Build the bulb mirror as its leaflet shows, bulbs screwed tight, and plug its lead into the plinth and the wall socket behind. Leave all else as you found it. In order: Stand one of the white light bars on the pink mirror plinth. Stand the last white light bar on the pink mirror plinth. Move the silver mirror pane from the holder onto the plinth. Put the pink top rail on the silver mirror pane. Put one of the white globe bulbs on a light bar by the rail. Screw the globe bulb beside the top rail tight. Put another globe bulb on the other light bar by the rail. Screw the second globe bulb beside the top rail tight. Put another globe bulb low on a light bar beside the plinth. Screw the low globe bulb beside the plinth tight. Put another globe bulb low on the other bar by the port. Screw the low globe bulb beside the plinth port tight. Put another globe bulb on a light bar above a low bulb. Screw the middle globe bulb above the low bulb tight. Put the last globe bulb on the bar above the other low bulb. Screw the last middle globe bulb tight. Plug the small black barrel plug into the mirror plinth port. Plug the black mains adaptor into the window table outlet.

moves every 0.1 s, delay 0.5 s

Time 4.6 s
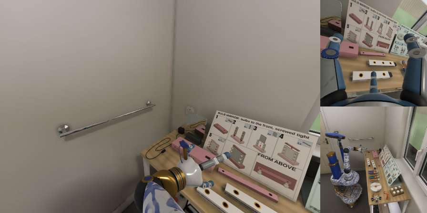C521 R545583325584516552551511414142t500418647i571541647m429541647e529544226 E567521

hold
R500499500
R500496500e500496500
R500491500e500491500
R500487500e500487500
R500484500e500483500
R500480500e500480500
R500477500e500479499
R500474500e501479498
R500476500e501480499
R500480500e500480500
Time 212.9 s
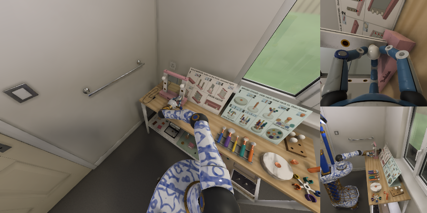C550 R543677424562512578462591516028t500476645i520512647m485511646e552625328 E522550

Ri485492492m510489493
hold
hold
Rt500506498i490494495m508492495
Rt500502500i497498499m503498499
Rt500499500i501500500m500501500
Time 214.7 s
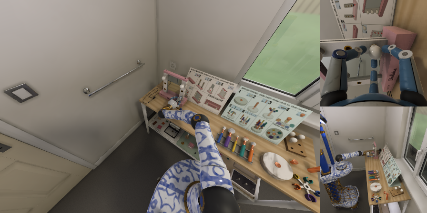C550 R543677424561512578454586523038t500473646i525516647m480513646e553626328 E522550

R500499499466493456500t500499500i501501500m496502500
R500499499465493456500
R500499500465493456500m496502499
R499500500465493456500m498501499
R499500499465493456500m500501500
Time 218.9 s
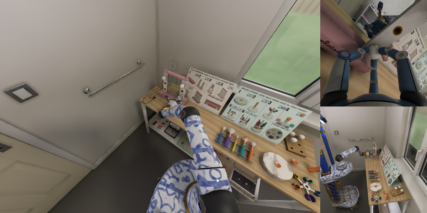C550 R543677424561514578579479442026t500480646i517512646m482511647e537610328 E522550

R501498502529507537500t500501500i494494497m508493496e513512500
R501498502522505528500
R501498502518504522500
R501498502517504520500i490495496
R502498502516504520500m505491497
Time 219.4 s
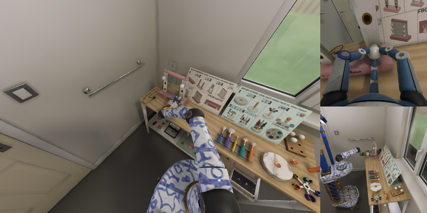C550 R543677424561515578546573450025t500482645i518513646m484513647e544614329 E522550

R502499502516503520500i488497495
R501499502516503520500i487498495
R501498502517504521500i486499495m503490497
R501499502517504521500
R501500502516503520500
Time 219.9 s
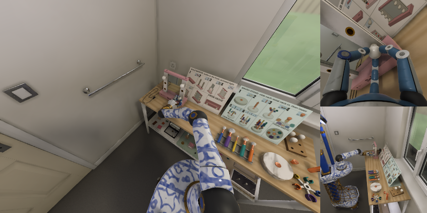C550 R542676424561514578499599483026t500481646i521511647m486514646e549619329 E522550

R501500502512502515500i486502496
hold
hold
R500500500500500500500
hold
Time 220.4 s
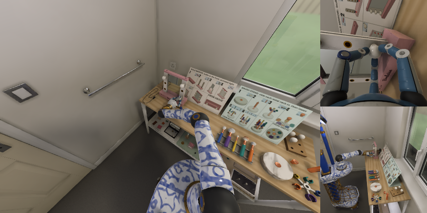C550 R542676424561514578465593511026t500480646i523508647m485512646e552622328 E522550

Rt501504499m503494498
hold
hold
R500500500
Rm504496498
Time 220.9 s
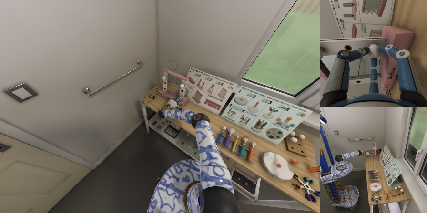C550 R542676424561514578453586521025t500480646i521510646m485511645e553624328 E522550

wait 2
Rt500502499i492499498m503498499
Rt500501500i498500500m501499500
Rt500499500i501500500m499500500
Rt500498500i501501500m498500500
Rt500498500i501501500m498501500
Rt500497500i502502500m497501500
Rt500493500i505504500m493504500
Ri506505499m493504500
Ri504503500m494503501
Ri500501500
R501499500496499495500t500499500i498499500
R502499502485497480500
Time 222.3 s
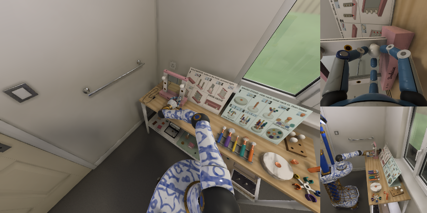C550 R542676424561514578453586521032t500476647i524513647m482511646e553624328 E522550

R502499503475494467500
R501499502471493462500
R501499500469494461500
R500499500469494461500
R500499500469493461500
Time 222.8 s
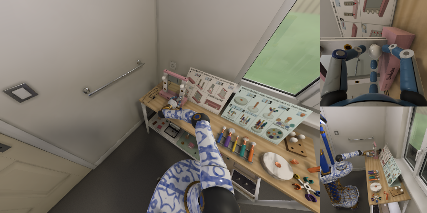C550 R542676424561514578456588519043t500471647i527516646m475515647e553623328 E522550

R500499500470493461500
R500500500470494461500
R500501500469494461500
R500500500473494466500
R501499500485497481500
